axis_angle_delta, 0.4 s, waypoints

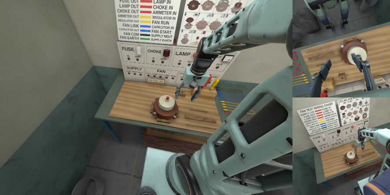R 392 -5 277, 0 0 -100, -1 100 0, 80. Base. Camera -6 149 722, 61 12 -78, 19 -98 0

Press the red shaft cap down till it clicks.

done
